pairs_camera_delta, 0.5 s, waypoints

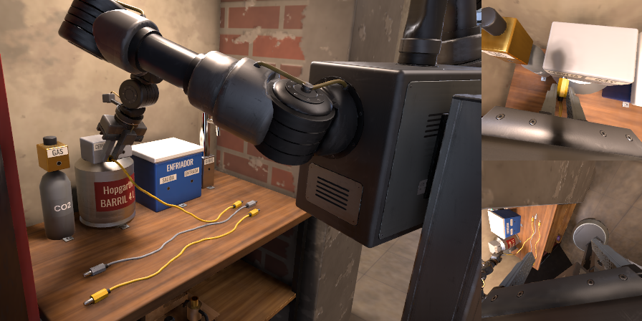R 493 -252 993, -43 83 35, 90 44 4, 110. L -356 -11 986, -51 74 43, 65 0 76, 18. Camera 534, 5 -95 -31

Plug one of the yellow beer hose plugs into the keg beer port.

R: position x=-4 y=+0 z=+4 rotation rx=-0.2 ry=+0.3 rz=-0.1 | L: position x=-8 y=-2 z=+9 rotation rx=+0.7 ry=-0.8 rz=+0.6 grip=-18
